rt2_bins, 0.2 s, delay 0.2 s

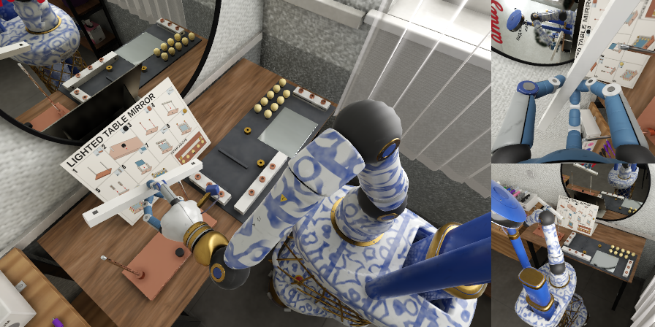R 491 338 338, 98 -11 -18, -13 34 -93, 14, tips 0 -22 147, 9 8 143, -8 8 143. Base. Camera 171 421 905, 30 -41 -86, -80 -60 0

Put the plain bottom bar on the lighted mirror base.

0 131 140 117 111 119 136 255 128 128 128 128 128 128 128 128 128 128 128 128
